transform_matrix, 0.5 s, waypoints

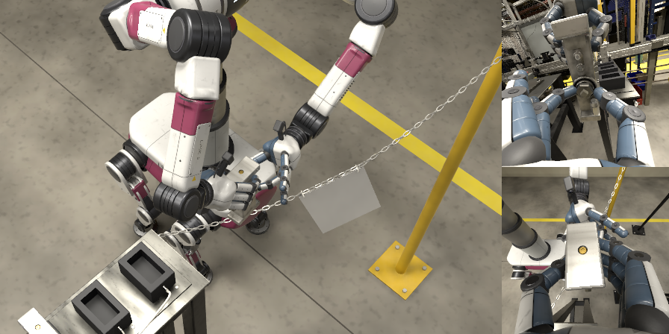R 445 -281 239, -1 80 -60, 100 5 6, 34, tips 0 -27 144, 23 25 146, 0 25 146, -23 25 146. L 443 -227 175, 11 -99 0, -94 -11 -32, 26, tips 0 22 145, 23 -88 140, 0 -21 146, -23 -83 144. Camera 1008 -914 1552, -36 43 -83, 73 68 4
right matrix: -0.080 0.997 -0.006 0.445 0.602 0.053 0.797 -0.281 0.794 0.060 -0.605 0.239; gripper: 0.034; thumb: 0.000 -0.027 0.144; index: 0.023 0.025 0.146; middle: 0.000 0.025 0.146; ring: -0.023 0.025 0.146
left matrix: -0.315 -0.943 0.111 0.443 -0.032 -0.106 -0.994 -0.227 0.949 -0.316 0.003 0.175; gripper: 0.026; thumb: 0.000 0.022 0.145; index: 0.023 -0.088 0.140; middle: 0.000 -0.021 0.146; ring: -0.023 -0.083 0.144

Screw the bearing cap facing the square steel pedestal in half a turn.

right matrix: -0.080 0.997 -0.005 0.445 0.601 0.052 0.797 -0.281 0.795 0.061 -0.604 0.241; gripper: 0.019; thumb: 0.000 0.004 0.131; index: 0.023 0.005 0.139; middle: 0.000 0.011 0.142; ring: -0.023 0.004 0.139
left matrix: 0.621 -0.778 0.093 0.443 0.028 -0.096 -0.995 -0.226 0.783 0.621 -0.037 0.176; gripper: 0.027; thumb: 0.000 0.021 0.145; index: 0.023 -0.095 0.135; ring: -0.023 -0.095 0.135
